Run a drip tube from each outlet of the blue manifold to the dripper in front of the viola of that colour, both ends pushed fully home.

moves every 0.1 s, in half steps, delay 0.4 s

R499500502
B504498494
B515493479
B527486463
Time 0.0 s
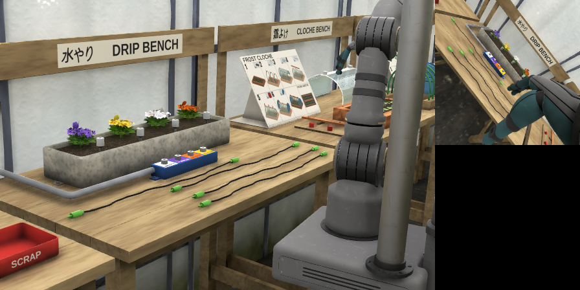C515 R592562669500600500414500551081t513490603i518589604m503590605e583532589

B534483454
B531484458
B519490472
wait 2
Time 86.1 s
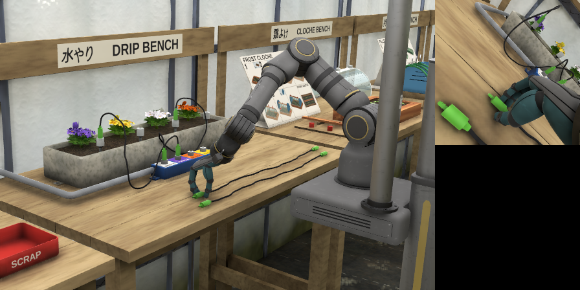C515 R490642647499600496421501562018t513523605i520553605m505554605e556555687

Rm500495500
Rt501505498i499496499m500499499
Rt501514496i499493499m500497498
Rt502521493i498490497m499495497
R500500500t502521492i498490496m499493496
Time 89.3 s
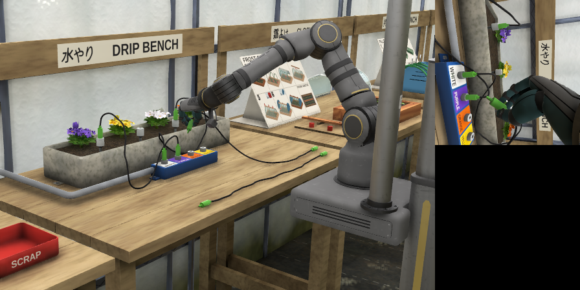C515 R481604696504572569407477529007t512529604i520549605m505548605e571542685

R532486648549484489500e524510534
R532490648539486492500e524518544
R529496646532488494500e520526553
R523512641524492496500e512540563
R516530631518494496500e504552566
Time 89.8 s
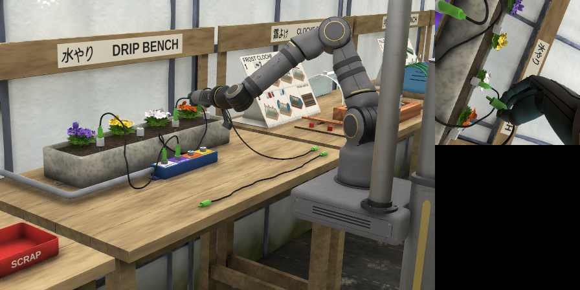C515 R487597730495531595403478503007t512529604i520549605m505548605e580540688

R507542602511496499500
R500542568
R496528535
R497512513
hold
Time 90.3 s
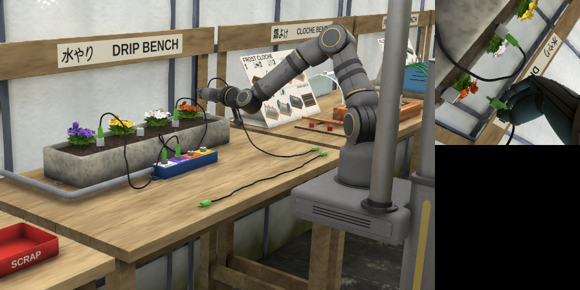C515 R493598766488507599402484490007t512529604i520549605m505548605e583550703

hold
hold
hold
hold
hold
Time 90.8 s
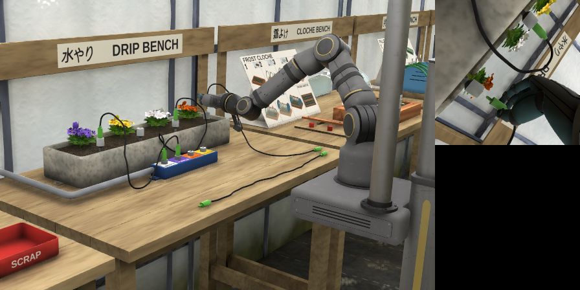C515 R493603772488505599402484489007t512529604i520549605m505548605e582553706

hold
hold
R500506500
R498512499
R498514499
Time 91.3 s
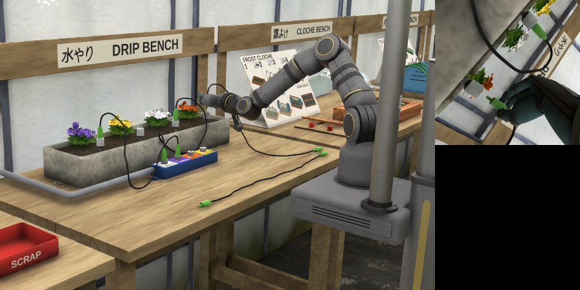C515 R492603772488506599402484489007t512529604i520549605m505548605e582553706

R499512502
R502510501
R502510501
R500510500
R500512500
